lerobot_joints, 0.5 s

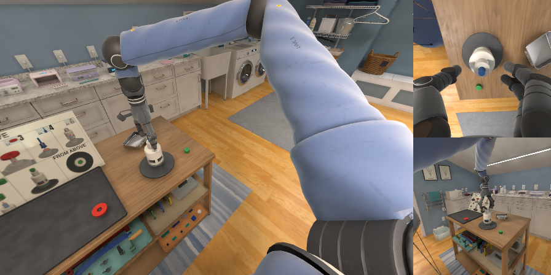R joints 114 22 -109 104 -76 19 159, 738 -33 967, 0 -1 -100, 98 20 -1, 88, tips 0 -56 176, 15 54 178, -15 54 178. Torso joints 605. Camera 134 -40 1430, 69 -32 -65, -42 -91 0
{"j1.pos": 113.8, "j2.pos": 22.3, "j3.pos": -109.3, "j4.pos": 103.7, "j5.pos": -75.7, "j6.pos": 18.9, "j7.pos": 158.5, "grip.pos": 58, "thumb_x.pos": 0.0, "thumb_y.pos": -56.1, "thumb_z.pos": 176.5, "index_x.pos": 15.2, "index_y.pos": 54.3, "index_z.pos": 178.2, "middle_x.pos": -15.2, "middle_y.pos": 54.1, "middle_z.pos": 177.9, "t1.pos": 605.0}

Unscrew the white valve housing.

{"j1.pos": 112.8, "j2.pos": 21.2, "j3.pos": -115.2, "j4.pos": 104.7, "j5.pos": -69.2, "j6.pos": 16.3, "j7.pos": 160.2, "grip.pos": 58, "thumb_x.pos": 0.0, "thumb_y.pos": -56.1, "thumb_z.pos": 176.3, "index_x.pos": 15.2, "index_y.pos": 55.0, "index_z.pos": 178.1, "middle_x.pos": -15.2, "middle_y.pos": 54.3, "middle_z.pos": 177.9, "t1.pos": 604.7}
